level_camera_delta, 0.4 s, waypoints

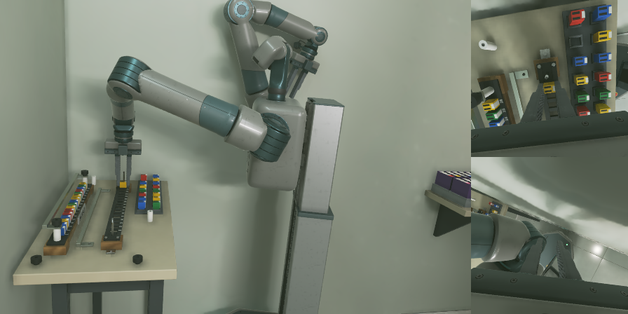R 237 129 1645, -32 94 8, 86 26 43, 30. L -387 495 1392, -1 100 5, 98 0 20, 24. Base. Camera 545, 2 25 97, 100 -9 0

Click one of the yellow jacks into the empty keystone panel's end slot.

R501500500500500500500 L500497500500500500513 B500500500
